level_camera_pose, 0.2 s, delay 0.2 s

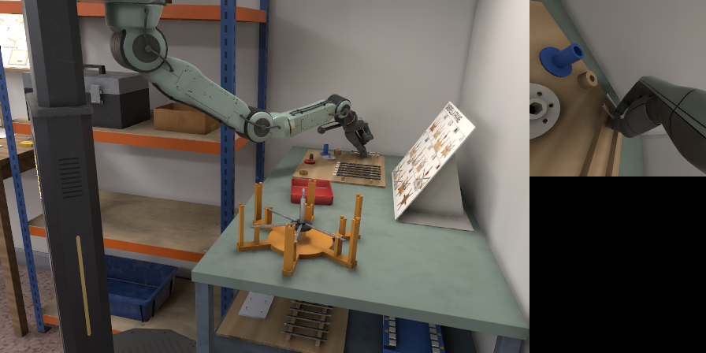R 395 439 1622, 50 86 -4, 29 -13 95, 0, tips 19 46 148, 22 66 150, 8 51 85, -13 49 76. Base. Camera 470, 1 32 95, 100 -3 0
R599610655550586496529487595000t500500500i500500500m500500500r500500500 B500500500

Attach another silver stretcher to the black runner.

R599609655t502513496i502488496m500500493r500501495
